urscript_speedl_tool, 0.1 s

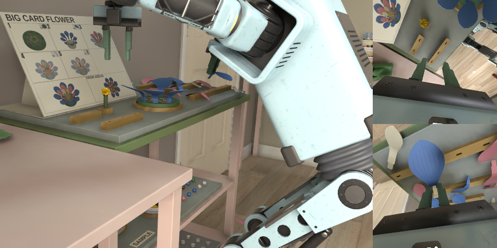R 108 183 1580, -25 95 20, -57 2 -82, 15. L -170 93 1031, 1 100 0, 100 -1 -10, 40. Base. Camera 1085, 1 25 97, 100 -5 0

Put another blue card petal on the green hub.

speedl(in_tool([0.018, 0.187, -0.060, 0.07, 0.32, -0.23]), a=5) # right
rq_move(225) # right
speedl(in_tool([0.000, 0.000, 0.000, 0.00, 0.00, 0.00]), a=5) # left
rq_move(162) # left
set_base([0.000, 0.000, 0.00])
